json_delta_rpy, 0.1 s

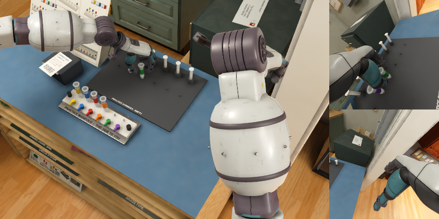R 792 -155 492, 0 0 -100, 100 0 0, 119, tips 21 -14 152, 30 130 154, 6 130 155. L 840 387 66, 0 0 -100, -93 38 0, 33, tips 21 -31 153, 33 -85 155, 9 -85 155. Base. Camera 285 -440 1189, 36 44 -82, 76 -65 -2

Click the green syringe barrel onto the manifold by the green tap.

{"left": {"grip": 0.22, "thumb": {"thumb_x": 0.0, "thumb_y": -2.5, "thumb_z": 0.0}, "index": {"index_x": 0.0, "index_y": 3.0, "index_z": 0.0}, "middle": {"middle_x": 0.0, "middle_y": 3.0, "middle_z": 0.0}}}
